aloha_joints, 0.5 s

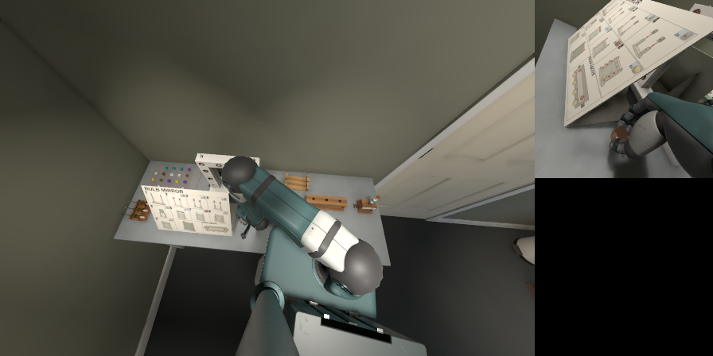R joints -64 77 118 -52 15, 219 376 63, -12 10 -99, 62 79 0, 19, tips 15 28 124, 21 63 125, 4 62 125. Torso joints 875. Base. Head 12 62. Camera 3 187 1028, 46 10 -88, 22 -98 0
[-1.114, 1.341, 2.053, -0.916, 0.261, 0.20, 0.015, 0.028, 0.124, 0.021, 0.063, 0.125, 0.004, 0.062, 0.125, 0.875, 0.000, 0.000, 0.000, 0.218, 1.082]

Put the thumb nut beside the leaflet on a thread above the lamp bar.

[-1.111, 1.317, 2.073, -0.910, 0.265, 0.05, 0.017, 0.048, 0.118, 0.020, 0.051, 0.121, 0.004, 0.055, 0.122, 0.875, 0.000, 0.000, 0.000, 0.217, 1.082]
